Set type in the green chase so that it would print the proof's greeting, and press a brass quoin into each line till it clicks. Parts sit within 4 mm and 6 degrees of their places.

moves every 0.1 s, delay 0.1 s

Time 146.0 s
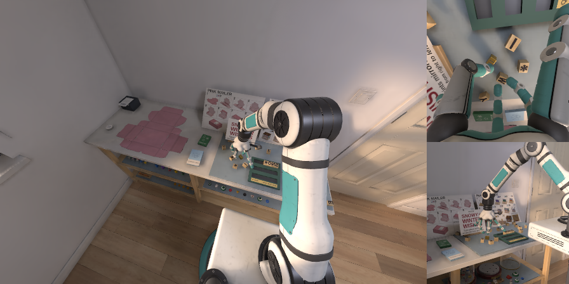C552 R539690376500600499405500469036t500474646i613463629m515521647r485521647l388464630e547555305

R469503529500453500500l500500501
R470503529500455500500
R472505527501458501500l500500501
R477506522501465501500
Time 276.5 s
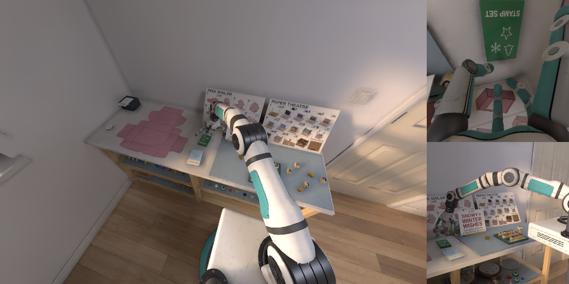C552 R495694429483597518480479596037t500474647i613464629m515521647r485521647l387464629e531595326

hold
hold
R501497496501496499500
R502495493502489498500
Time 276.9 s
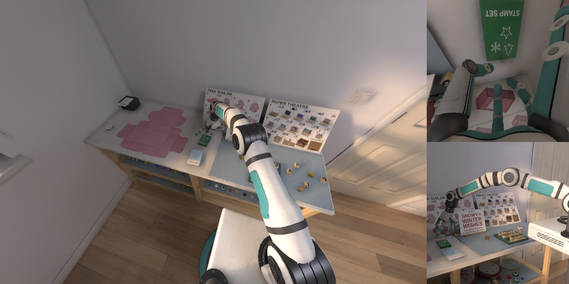C552 R495694429483597518480479596037t500474647i613464629m515521647r485521647l387464629e531595326

R504493487502478495500
R505494481503468492500
R505495477504460491500
R505496475503456491500
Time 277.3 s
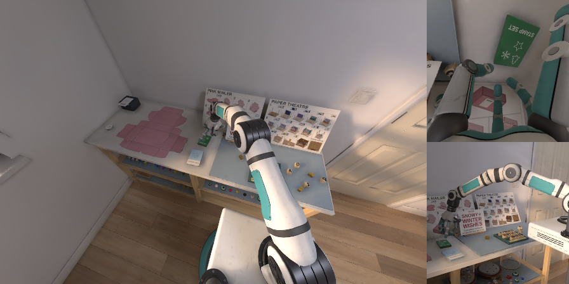C552 R496692423485598516445478580037t500474647i613464629m515521647r485521647l387464629e531589324

R505496475503454491500
R505497475503454491500
R505496476502454492500
R507497476501455492500
